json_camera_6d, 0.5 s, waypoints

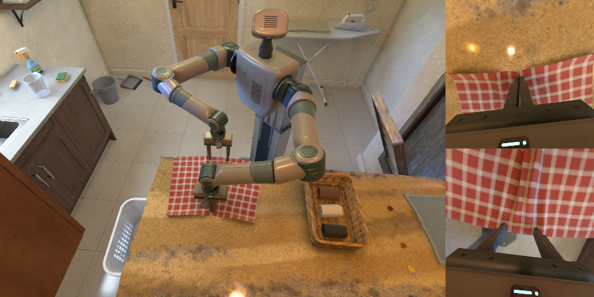R -20 47 1257, 1 64 77, -100 -6 6, 78. L -45 261 1081, 1 64 77, -100 -6 6, 4. Camera 1013, -1 -64 -77
{"right": {"position": [-0.020, 0.047, 1.257], "rotation": [-0.085, 0.768, -0.635, -0.996, -0.062, 0.059], "gripper": 0.078}, "left": {"position": [-0.045, 0.261, 1.081], "rotation": [-0.087, 0.765, -0.638, -0.996, -0.061, 0.063], "gripper": 0.004}}

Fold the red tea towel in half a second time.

{"right": {"position": [-0.020, 0.020, 1.226], "rotation": [-0.086, 0.769, -0.634, -0.996, -0.062, 0.059], "gripper": 0.078}, "left": {"position": [-0.045, 0.261, 1.082], "rotation": [-0.088, 0.766, -0.637, -0.996, -0.061, 0.064], "gripper": 0.006}}
